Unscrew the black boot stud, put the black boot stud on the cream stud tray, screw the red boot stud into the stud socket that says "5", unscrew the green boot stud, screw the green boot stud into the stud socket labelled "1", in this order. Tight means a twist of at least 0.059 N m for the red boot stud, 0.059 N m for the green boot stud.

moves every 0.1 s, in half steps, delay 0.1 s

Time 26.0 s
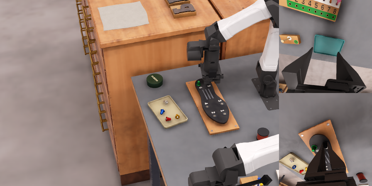C541 R552807616500600503599500516012 L552793445502600501516501401075

R511502503503462496500
hold
hold
R514502504502500495513
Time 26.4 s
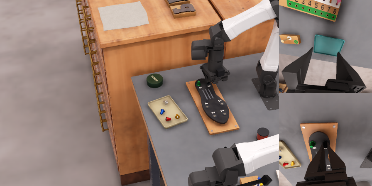C541 R552807616499600503591499541012 L552793445502600501516501401075

hold
hold
R507500505
R506500503502508499500
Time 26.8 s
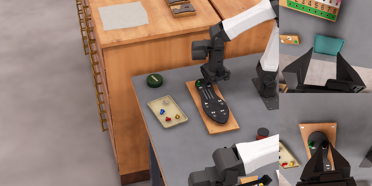C541 R553807616500600503591498541025 L552793445502600501516501401075

R499498498501546502500
R494496497502590504500
R486496499503620505500
R486496503502630508500
